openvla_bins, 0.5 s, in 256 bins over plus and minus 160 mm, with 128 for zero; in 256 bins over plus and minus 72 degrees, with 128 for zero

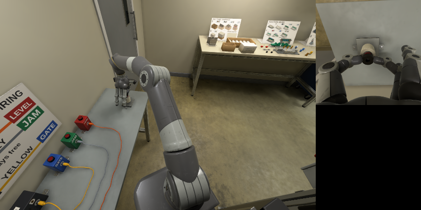R -246 -76 975, 0 68 73, -23 71 -66, 26, tips 0 -27 158, 30 99 175, 0 22 160, -30 100 175. Base. Camera 750, 0 -68 -73

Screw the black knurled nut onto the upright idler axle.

128 130 129 128 139 140 18 128 128 128 128 128 128 128 128 128 128 128 128 128 128 128
